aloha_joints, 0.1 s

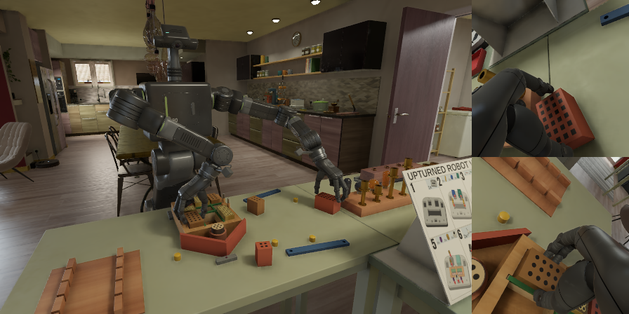R joints 91 7 -120 82 -91 97 -11, 433 -99 65, -3 0 -100, -7 -100 0, 44, tips 15 16 125, 24 75 126, 6 75 126, -10 43 55, -22 42 50. L joints 54 64 -69 90 47 -50 48, 528 417 64, 0 0 -100, -98 -20 0, 84, tips 15 2 125, 23 -95 127, 6 -100 126, -10 -40 66, -21 -39 60. Torso joints 356. Base. Camera 1147 -336 462, -84 47 -26, 49 87 -1
[0.941, 1.124, -1.198, 1.566, 0.826, -0.870, 0.839, 0.88, 0.015, 0.002, 0.125, 0.023, -0.095, 0.127, 0.006, -0.100, 0.126, -0.010, -0.040, 0.066, -0.021, -0.039, 0.060, 1.584, 0.116, -2.096, 1.440, -1.588, 1.694, -0.184, 0.46, 0.015, 0.016, 0.125, 0.024, 0.075, 0.126, 0.006, 0.075, 0.126, -0.010, 0.043, 0.055, -0.022, 0.042, 0.050, 0.356, 0.000, 0.000, 0.000]

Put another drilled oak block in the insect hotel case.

[0.921, 1.113, -1.202, 1.544, 0.809, -0.845, 0.846, 0.82, 0.015, -0.001, 0.125, 0.024, -0.099, 0.126, 0.006, -0.095, 0.126, -0.010, -0.040, 0.066, -0.021, -0.039, 0.060, 1.585, 0.117, -2.095, 1.440, -1.588, 1.694, -0.184, 0.50, 0.015, 0.014, 0.125, 0.024, 0.078, 0.126, 0.006, 0.077, 0.126, -0.010, 0.044, 0.055, -0.021, 0.041, 0.051, 0.356, 0.000, 0.000, 0.000]
